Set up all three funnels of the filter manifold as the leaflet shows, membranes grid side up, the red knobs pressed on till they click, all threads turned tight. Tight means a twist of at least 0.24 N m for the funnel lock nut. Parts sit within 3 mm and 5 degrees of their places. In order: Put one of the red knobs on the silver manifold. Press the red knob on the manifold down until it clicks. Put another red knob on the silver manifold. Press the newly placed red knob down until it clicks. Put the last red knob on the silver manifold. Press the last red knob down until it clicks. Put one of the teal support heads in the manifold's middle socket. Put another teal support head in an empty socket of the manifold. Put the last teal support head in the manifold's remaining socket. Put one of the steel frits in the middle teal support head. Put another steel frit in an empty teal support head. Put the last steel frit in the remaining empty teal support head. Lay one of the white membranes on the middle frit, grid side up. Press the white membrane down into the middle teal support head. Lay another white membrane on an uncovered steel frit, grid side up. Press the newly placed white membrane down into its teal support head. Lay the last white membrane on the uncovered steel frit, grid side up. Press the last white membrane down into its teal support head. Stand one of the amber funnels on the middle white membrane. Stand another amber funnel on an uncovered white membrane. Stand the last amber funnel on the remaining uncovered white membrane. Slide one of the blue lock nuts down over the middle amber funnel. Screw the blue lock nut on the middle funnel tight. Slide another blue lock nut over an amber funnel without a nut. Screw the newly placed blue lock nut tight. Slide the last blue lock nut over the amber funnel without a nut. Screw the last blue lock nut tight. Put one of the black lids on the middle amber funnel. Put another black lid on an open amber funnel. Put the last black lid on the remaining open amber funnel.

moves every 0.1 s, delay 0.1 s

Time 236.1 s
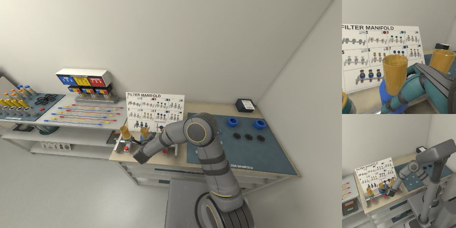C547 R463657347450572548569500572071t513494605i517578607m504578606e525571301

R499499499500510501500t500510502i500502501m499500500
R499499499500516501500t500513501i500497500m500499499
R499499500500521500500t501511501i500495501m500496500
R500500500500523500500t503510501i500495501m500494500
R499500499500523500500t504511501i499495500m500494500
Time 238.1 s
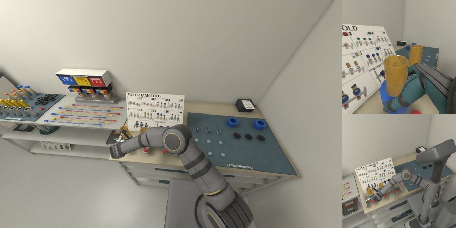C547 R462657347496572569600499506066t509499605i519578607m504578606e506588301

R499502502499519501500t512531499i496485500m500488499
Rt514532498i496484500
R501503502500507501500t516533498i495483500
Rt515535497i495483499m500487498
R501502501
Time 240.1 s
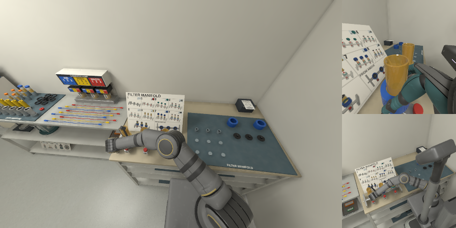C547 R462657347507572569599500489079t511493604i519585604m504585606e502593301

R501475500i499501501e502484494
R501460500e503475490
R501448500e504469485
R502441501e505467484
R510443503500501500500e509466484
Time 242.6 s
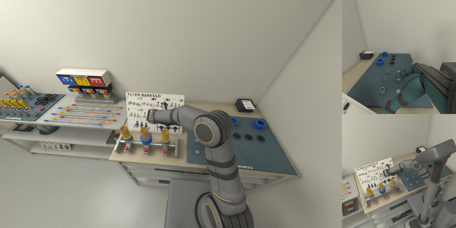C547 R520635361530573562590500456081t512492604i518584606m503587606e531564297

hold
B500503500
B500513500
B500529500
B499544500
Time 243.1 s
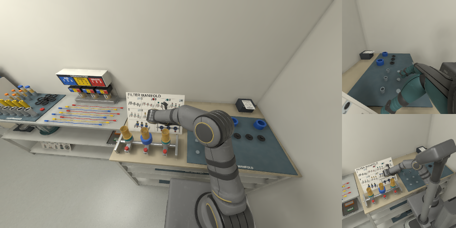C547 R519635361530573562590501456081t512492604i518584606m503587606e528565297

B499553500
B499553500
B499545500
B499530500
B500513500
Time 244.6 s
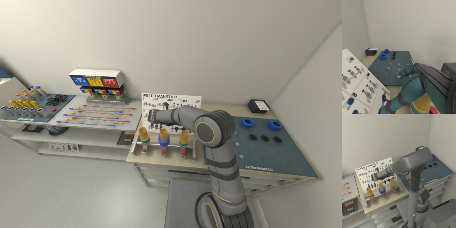C547 R526637363530572562590500457081t512492604i518584606m503587606e534563296

R565514515500495500500
R570516515500495500500
R571516515500495500500
R571516515500495500500
R571515516500495500500
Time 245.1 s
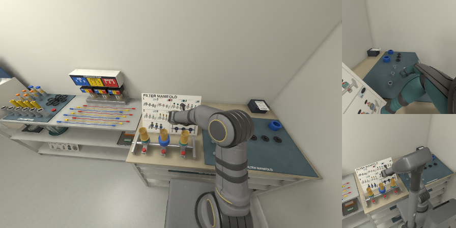C547 R553643369525572564593500463081t512492604i518584606m503587606e543561294

R571515516501495500500
R571516515501495500500
R570515515501495500500
R570515515500495500500
R570515516500495500500
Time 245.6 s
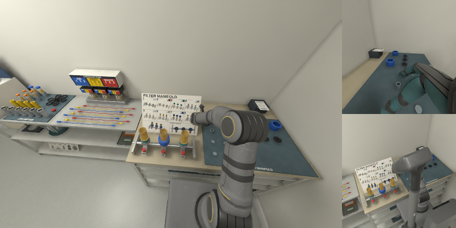C547 R581649376521572566595500470081t512492604i518584606m503587606e552562296

R570516516500494500500
R570516516501494500500
R571516516501495500500
R571515516501495500500
R571515516501495500500
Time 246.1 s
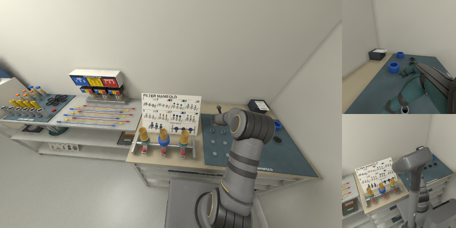C547 R607656382516572568597500477081t512492604i518584606m503587606e563570301

R570515516501495499500
R570515516501495499500
R570515517501495499500
R570515516501495500500
R567514516501495500500
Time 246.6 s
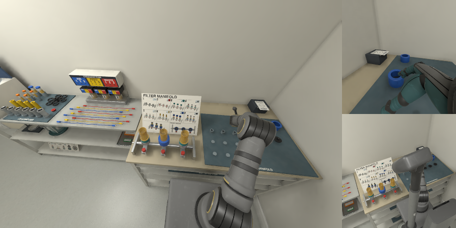C547 R638663389511572569599500485081t512492604i518584606m503587606e575584305

R557512514501495500500
R543509512
R527504508
hold
hold
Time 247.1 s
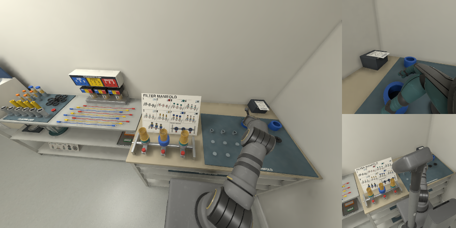C547 R654667393507571570599501489081t512492604i518584606m503587606e585599304

hold
R500500500
R500500500
hold
hold
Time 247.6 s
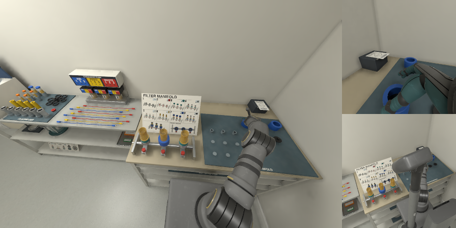C547 R655667393507571570599500489081t512492604i518584606m503587606e585599305

hold
hold
hold
R499500500
hold
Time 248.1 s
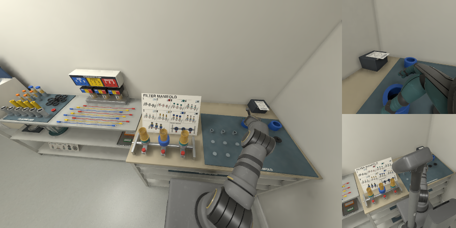C547 R655667393508571570599500489081t512492604i518584606m503587606e585599305

hold
hold
R500509499
R500518499
R500526499
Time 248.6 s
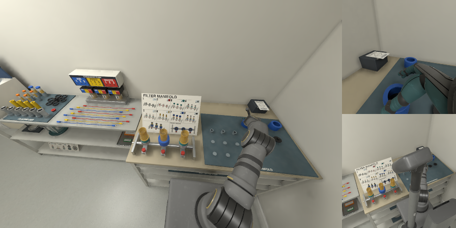C547 R654668393508571570599500489081t512492604i518584606m503587606e584601305

R500526500
R500519500
R500510500
hold
hold
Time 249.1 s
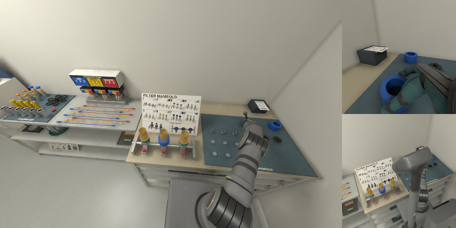C547 R654676393508571570599500489081t512492604i518584606m503587606e584606306

Ri500504499
hold
Rt500507501i500498500m500495500
Ri500490500m500490500
R500500500t500506501m500490500
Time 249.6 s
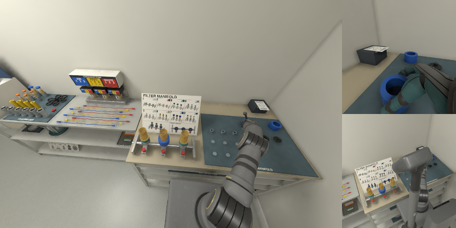C547 R654676393508571570599500489076t512495605i518584606m503584606e584606306

Rt500504500i500498500m500496500
Rt500502500m500501499
Rt500507501i500497501m500499500
Rt500512502i499492501m500496500
Rt501513501i499490500m500495500
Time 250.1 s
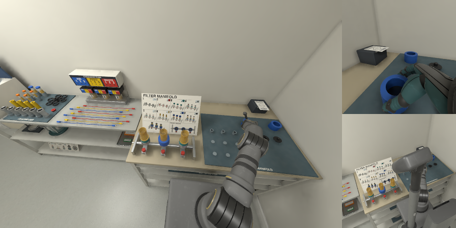C547 R654676393508571570599500489068t512499605i518579606m503580605e584606306

R500494500
R499483500t500512501
R494467499500499499500i500492501
R485452497500498499500
R472445495500496500500
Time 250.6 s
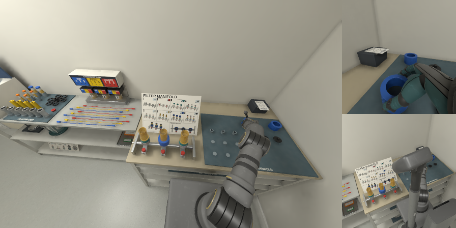C547 R653668393507571570599500490067t512499605i518578606m503579605e583598305

R460446493500494500500
R450453491500492500500
R443460490499491500500e477445478
R438467489499490501500
R435473489499490501500
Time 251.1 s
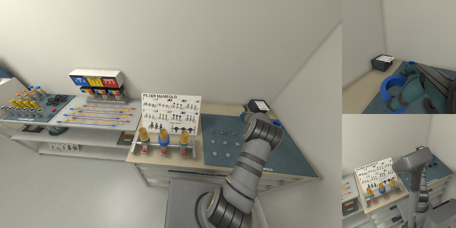C547 R636650390502571570600500498067t512499605i518578606m503579605e574574299

R433478488500490500500
R431482489500490500500
R430485489500489500500
R430487489500489500500
R431488488500489500500
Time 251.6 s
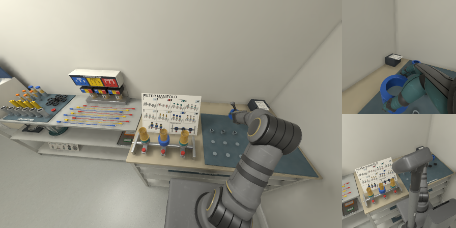C547 R608642386492571570599500512067t512499605i518578606m503579605e565561289

R430488488499489500500
R431488487499489501500
R431489487499489501500
R432489486500489501500
R432489486500489500500
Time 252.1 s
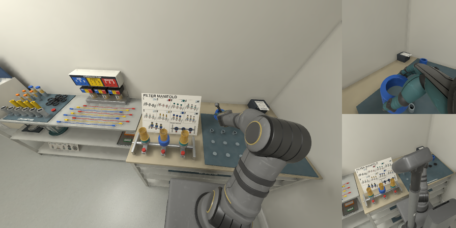C547 R580637380481571567596500527067t512499605i518578606m503579605e555554280

R432488485500489500500
R432488484500490500500
R433489484500490500500
R433489484500490500500
R444491486499491500500
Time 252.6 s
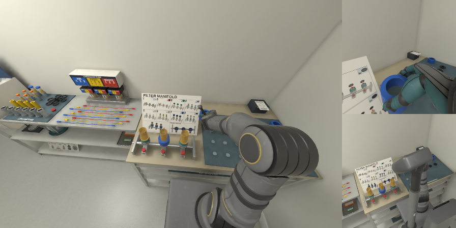C547 R549632373471571564591499542067t512499605i518578606m503579605e547550272

R465494491
hold
R497499500500499501500
hold
hold
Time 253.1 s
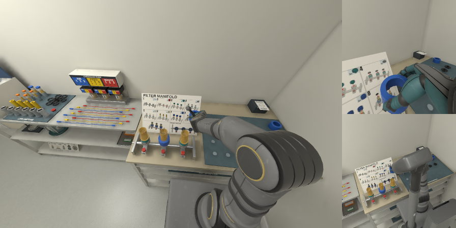C547 R539631371467571562588500547067t512499605i518578606m503579605e545549269

hold
hold
R501500500
R489498497500498500500
R469494491500495500500
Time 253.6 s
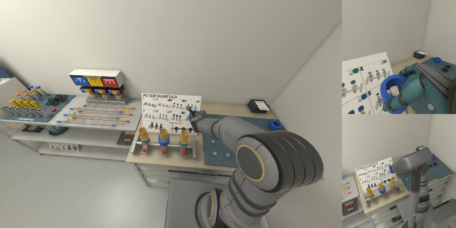C547 R539631371467571562588500547067t512499605i518578606m503579605e545549269

R449491486500492500500
R438489483500491500500
R433489481500490500500
R433489481500490500500
R433489480500490500500
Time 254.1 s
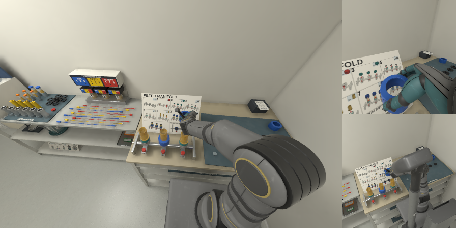C547 R518627365461571558583500556067t512499605i518578606m503579605e541548264

R434488480500490500500
R434488480499490500500
R434488480499490501500
R434489480499490501500
R434490479500489501500
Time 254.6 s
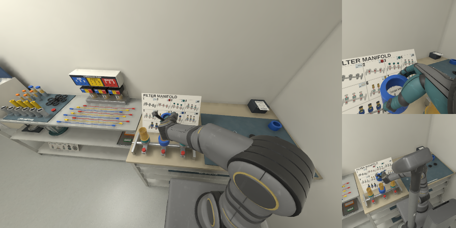C547 R490622356453571552574500567067t512499605i518578606m503579605e539548265

R434493480500489500500
R435498480500490500500e490509531
R444505483500491500500
R460513488
R478514493500496501500
